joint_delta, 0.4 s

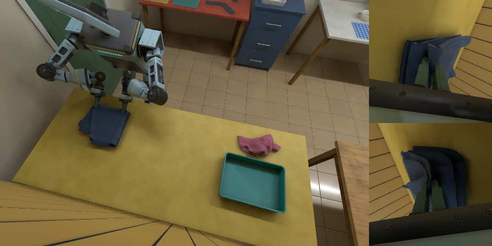R joints 105 23 -118 137 10 -105 28, 418 -86 59, 82 2 -57, -57 -1 -82, 7. L joints 107 27 -121 140 10 -105 31, 411 119 54, 82 2 -58, 58 1 82, 9. Torso joints 407. Base. Camera 946 675 1126, -46 -10 -88, -25 97 3

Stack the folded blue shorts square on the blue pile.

R499503507510512497499523 L499501505510507493500521 B500500500
